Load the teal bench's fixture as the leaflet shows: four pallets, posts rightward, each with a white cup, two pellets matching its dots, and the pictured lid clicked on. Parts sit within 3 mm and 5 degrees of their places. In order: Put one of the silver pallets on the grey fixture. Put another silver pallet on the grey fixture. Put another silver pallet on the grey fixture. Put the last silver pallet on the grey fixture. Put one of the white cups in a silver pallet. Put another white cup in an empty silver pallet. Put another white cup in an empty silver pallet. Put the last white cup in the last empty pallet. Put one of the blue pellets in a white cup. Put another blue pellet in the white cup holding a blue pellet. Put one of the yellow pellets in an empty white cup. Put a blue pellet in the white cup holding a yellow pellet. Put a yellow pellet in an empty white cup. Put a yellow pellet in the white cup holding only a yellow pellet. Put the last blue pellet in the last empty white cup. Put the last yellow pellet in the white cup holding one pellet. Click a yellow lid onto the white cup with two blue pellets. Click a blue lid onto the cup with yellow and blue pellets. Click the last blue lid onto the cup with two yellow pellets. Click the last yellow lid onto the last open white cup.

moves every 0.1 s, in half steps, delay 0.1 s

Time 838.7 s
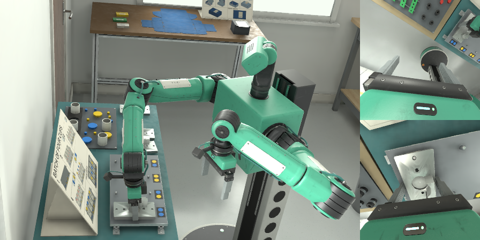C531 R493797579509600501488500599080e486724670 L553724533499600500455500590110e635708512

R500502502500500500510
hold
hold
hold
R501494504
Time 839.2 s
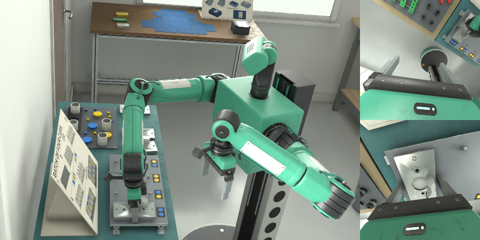C531 R493798579510600501488500599090e486725670 L553724533499600500455500590110e635708512

R501474504
R501450504
R502428510
R500416524500500500506e498452521
R499438559
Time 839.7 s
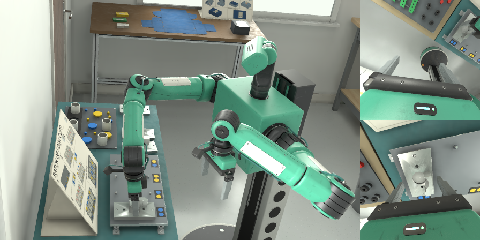C531 R493786581509600501488500599090e486716673 L553724533499600500456500590110e635708512

R496470592
R495492607500500502500
R495500607
R497504606500500502500e478490591
R499506606e483490597
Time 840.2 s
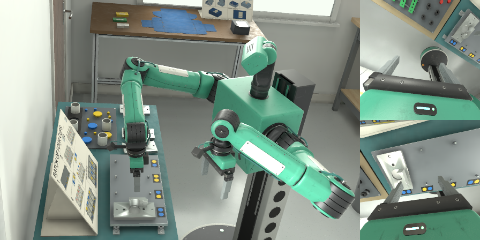C531 R492780606508600501488500599096e478710699 L552724533499600500456500590110e635708512

R497506608e487496596
R497506608500500500500
R497504608500500502500
R495504609
R497504606e508504600
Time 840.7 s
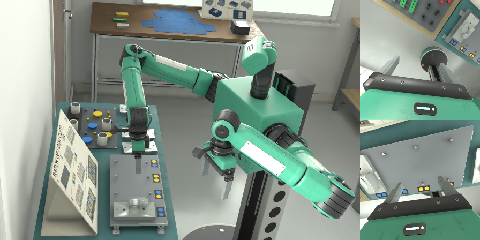C531 R491781635505600500488501599096e476710728 L553724533499600500456500590110e635708512

R497506606500500502500e515506603
R497504606e521510604
R497504608502500502500e527514603
R497504606502498502500e533516602
R497504604500498502500e539524605
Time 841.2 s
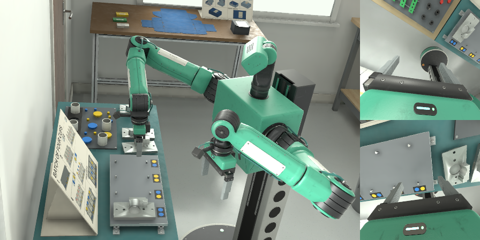C531 R490783664503600500488500599096e483713758 L553724533499600500456500590110e635708512

R497504606500500502500e550524605
R497506606
R497504604500500502500
R497504604
R495504605503500504500
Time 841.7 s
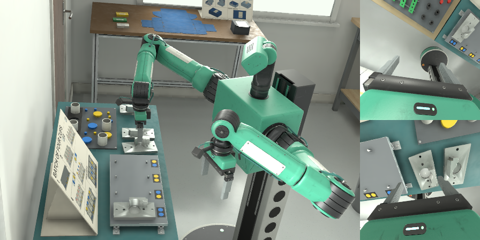C531 R488785693501600499488501599096e501723788 L552724533499600500456500590110e635708512

R496506602
R497514596500500502500
R497524586
R498532557
R499536527
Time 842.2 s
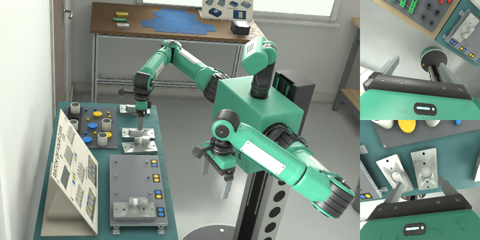C531 R488789719500600499488501599096e522735806 L553724534499600500455500590110e635708512

R499524508
hold
hold
hold
R502498502
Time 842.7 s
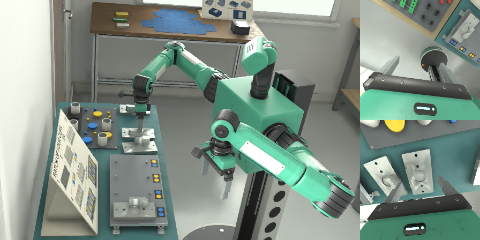C531 R487794721500600500488500599096e523736806 L552724533499600500456500590110e634708512

hold
R502498498
hold
hold
hold
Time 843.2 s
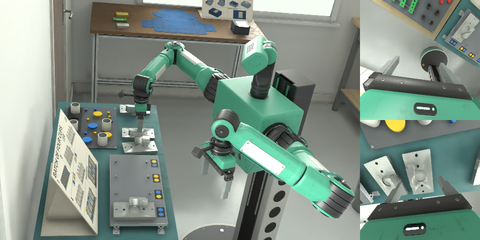C531 R487794720500600500488500599096e523736806 L552724533499600500456500590110e634708512

R502514502
R502530502
R500540502
R500542502
R502536500
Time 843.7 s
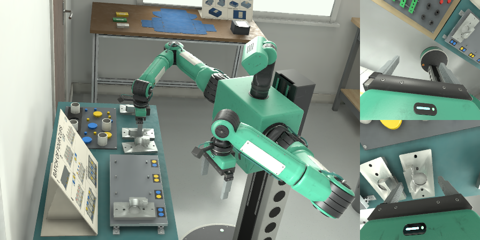C531 R487802721500600500488500599096e522736806 L552724533499600500455500590110e634708512

R502526500
R502512502
R502502502
hold
R502500500500500500460
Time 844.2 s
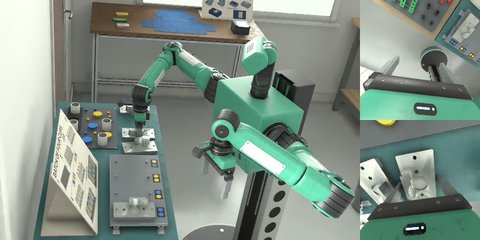C531 R487806721500600500488500599096e522736806 L552724533499600500456500590110e634708512

R502500500500500500460
R502498500500500500460
R502498502500500500490
R502498502500500500490
R502498500500500500490
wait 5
R500474502
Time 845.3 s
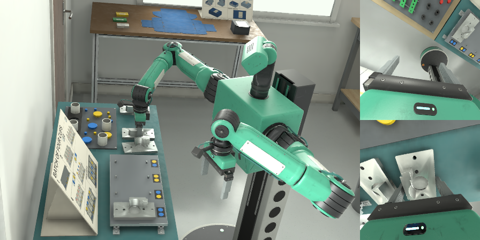C531 R487806720500600500488500599080e521736805 L552724533499600500455500590110e634708512

R500446500
R500418490500504502500
R502404477500510502500
R504424444500530500500e445460463 Le498498500
R502456412500554500500e413440433
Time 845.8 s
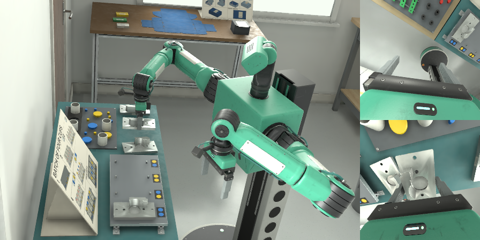C531 R487787714500600500500500600080e516732802 L553724534499600500455500590110e635708512

R500476400502572500500
R504488400500580500500
R506490399498584500500
R506490401498584500500e429452401
R504490402500584502500
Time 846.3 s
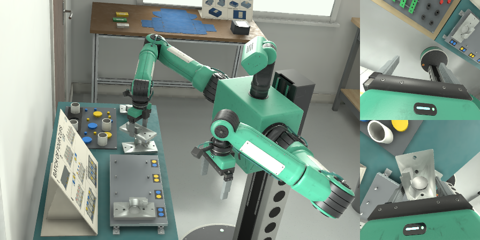C531 R488784687500600500568499573080e493717778 L552724533499600500456500590110e635708512

R504488400500586502500
R504490400498584500500
R504490402498584500500e460468393
R502490402500584502500e466468392
R502490400500584502500e474470391
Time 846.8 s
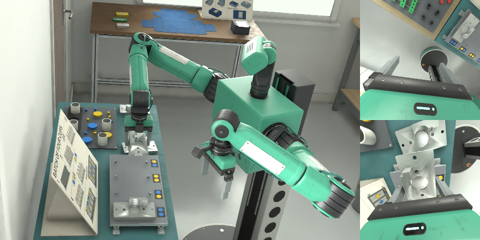C531 R488782659500600501600500500080e481708749 L552724533499600500456500590110e635708512

R504490400498584502500e481476396
R504490402498584502500e487480397
R502490402498584500500e495478393
R503490404500584500500e501480394
R502490402500584502500e506482397
